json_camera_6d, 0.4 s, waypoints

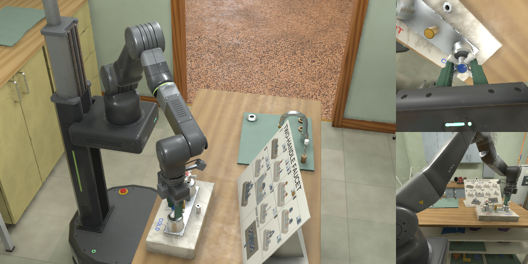R -68 230 1419, 1 80 61, 52 51 -68, 31. Base. Camera 1171, 0 -79 -61
{"arm": {"position": [-0.068, 0.230, 1.419], "rotation": [0.856, -0.320, 0.406, 0.517, 0.514, -0.684], "gripper": 0.031}, "base": [0.000, 0.000, 0.000]}

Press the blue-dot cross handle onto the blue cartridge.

{"arm": {"position": [-0.069, 0.233, 1.422], "rotation": [0.852, -0.325, 0.411, 0.524, 0.514, -0.679], "gripper": 0.000}, "base": [0.000, 0.000, 0.000]}
